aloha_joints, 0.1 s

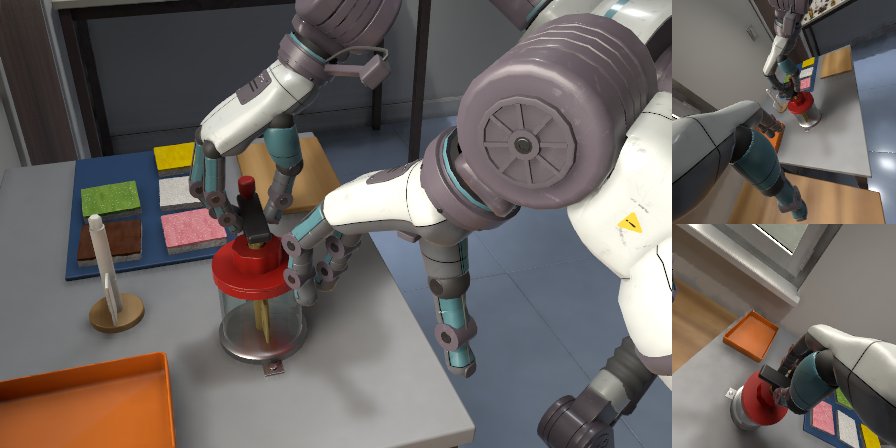R joints 11 128 35 127 82 -67 86, 661 -285 185, 0 -1 -100, 93 -37 0, 22, tips 22 37 153, 30 78 154, 6 79 154. L joints 123 33 -60 103 98 -82 -6, 686 -26 231, 1 0 -100, -23 97 0, 119, tips 22 14 152, 30 -130 154, 6 -130 154. Torso joints 286. Base. Camera 966 285 599, -49 -67 -56, -80 60 0
[2.147, 0.573, -1.041, 1.798, 1.708, -1.423, -0.098, 1.00, 0.022, 0.014, 0.152, 0.030, -0.130, 0.154, 0.006, -0.130, 0.154, 0.198, 2.230, 0.609, 2.208, 1.427, -1.177, 1.506, 0.18, 0.022, 0.037, 0.153, 0.030, 0.078, 0.154, 0.006, 0.079, 0.154, 0.286, 0.000, 0.000, 0.000]

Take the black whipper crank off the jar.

[2.146, 0.573, -1.042, 1.799, 1.707, -1.423, -0.098, 1.00, 0.022, 0.014, 0.152, 0.030, -0.130, 0.154, 0.006, -0.130, 0.154, 0.235, 2.226, 0.625, 2.187, 1.481, -1.204, 1.456, 0.06, 0.023, 0.047, 0.150, 0.030, 0.072, 0.153, 0.006, 0.076, 0.153, 0.286, 0.000, 0.000, 0.000]
